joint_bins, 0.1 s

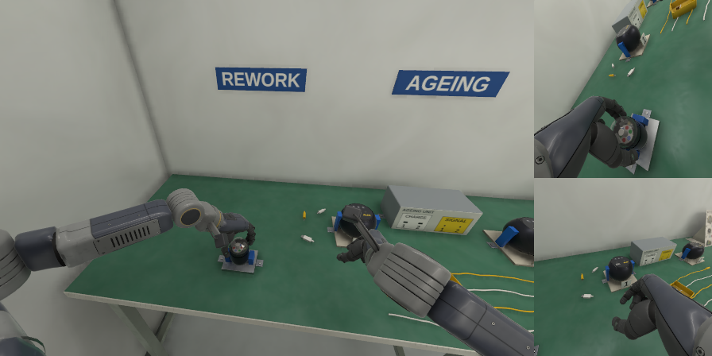R joints 44 63 -76 127 27 -101 110, 473 -124 943, 34 41 -85, 77 -64 0, 15, tips 15 26 124, 15 68 125, 6 43 74, -10 40 66, -21 39 60. L joints 55 85 -96 98 82 -48 4, 514 163 853, -1 0 -100, -76 65 1, 62, tips 15 -8 124, 24 -85 126, 6 -85 126, -10 -40 66, -21 -39 59. Torso joints 494. Base. Camera 121 14 1374, 82 13 -56, 16 -99 0

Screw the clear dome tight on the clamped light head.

128 128 128 128 128 128 128 38 128 128 128 128 128 128 128 128 128 128 128 128 128 128 128 124 128 127 136 100 116 178 165 128 128 128 128 128 128 128 128 128 128 128 128 128 128 128 128 128 128 128
